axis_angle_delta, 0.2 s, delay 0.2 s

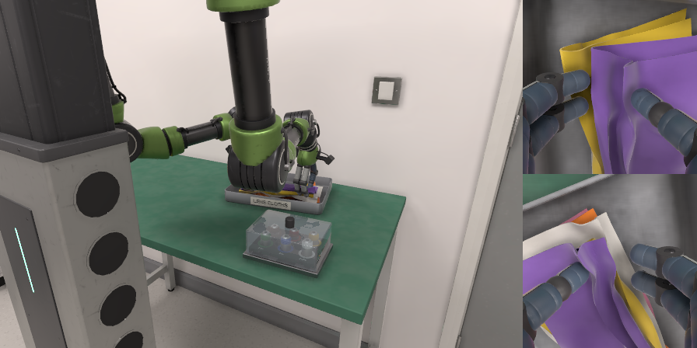R 567 -122 49, 0 0 -100, -100 2 0, 32, tips 0 -25 146, 12 24 147, -12 24 146. L 516 55 46, 0 0 -100, 97 23 0, 32, tips 0 25 145, 12 -24 147, -12 -24 147. Base. Camera -354 -529 469, 79 50 -35, 53 -85 0

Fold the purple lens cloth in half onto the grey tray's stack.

right position: -0.1 0.0 0.5; gripper: 3.2; thumb: 0.0 0.1 0.0; index: 0.0 0.0 0.0; middle: 0.0 0.0 0.0
left position: -0.1 0.0 0.5; gripper: 3.2; thumb: 0.0 0.0 0.0; index: 0.0 0.1 0.0; middle: 0.0 0.0 0.0
base: 0.0 0.0 0.0
